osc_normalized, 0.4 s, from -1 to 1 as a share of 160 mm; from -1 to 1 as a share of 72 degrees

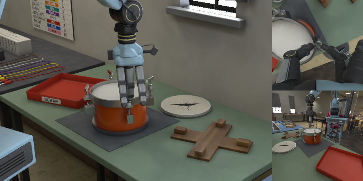R 644 -109 976, 1 0 -100, -78 -63 0, 24, tips 0 -25 176, 30 124 157, 0 23 179, -30 125 157. Camera -557 -877 1555, 79 49 -37, 52 -86 -3

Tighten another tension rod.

[0.000, -0.002, -0.004, 0.000, 0.000, -0.033, 0.87, 0.000, 0.014, -0.006, 0.000, 0.000, 0.000, 0.000, -0.015, -0.008, 0.000, 0.000, 0.000]
